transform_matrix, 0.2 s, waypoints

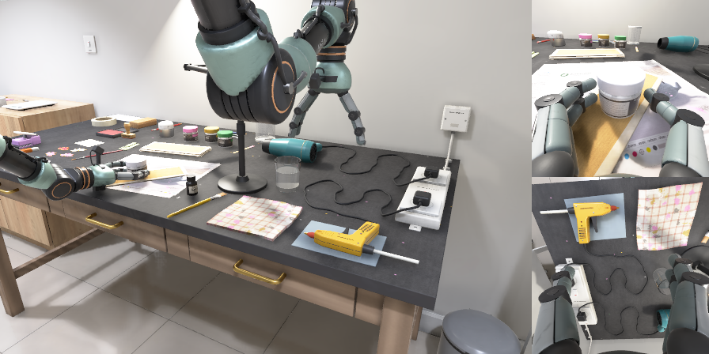R 544 -238 208, 0 0 -100, 0 100 0, 126, tips 0 -75 146, 12 74 147, -12 74 147. L 532 346 29, 98 -10 -17, -10 -100 0, 66, tips 0 42 145, 12 -41 146, -12 -41 146. Camera -186 -492 406, 82 45 -36, 48 -88 0
right matrix: -1.000 0.001 -0.002 0.544 0.001 1.000 -0.001 -0.238 0.002 -0.001 -1.000 0.208; gripper: 0.126; thumb: 0.000 -0.075 0.146; index: 0.012 0.074 0.147; middle: -0.012 0.074 0.147
left matrix: 0.168 -0.097 0.981 0.532 -0.012 -0.995 -0.097 0.346 0.986 0.004 -0.168 0.029; gripper: 0.066; thumb: 0.000 0.042 0.145; index: 0.012 -0.041 0.146; middle: -0.012 -0.041 0.146

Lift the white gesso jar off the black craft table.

right matrix: -1.000 0.001 -0.001 0.544 0.001 1.000 -0.001 -0.237 0.001 -0.001 -1.000 0.208
left matrix: 0.175 -0.088 0.981 0.532 -0.017 -0.996 -0.087 0.346 0.984 -0.001 -0.176 0.028; gripper: 0.076; thumb: 0.000 0.047 0.145; index: 0.012 -0.047 0.146; middle: -0.012 -0.047 0.146
